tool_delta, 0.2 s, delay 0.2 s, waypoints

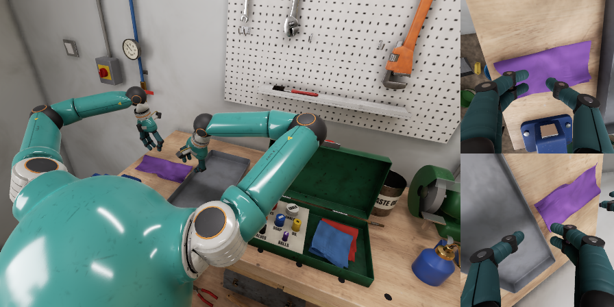R -118 545 745, -26 89 37, -66 -44 61, 40, tips 0 -29 146, 12 28 147, -12 28 147. L -293 563 881, 16 98 8, 84 -9 -53, 26, tips 0 22 145, 12 -21 147, -12 -21 146. Base. Camera 665, 3 55 83, 100 -5 0

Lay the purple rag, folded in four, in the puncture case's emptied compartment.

R496492492495500475504t500499500i500501500m500502500 L513514505503497467501t500500500i500501500m500501500 B501500500
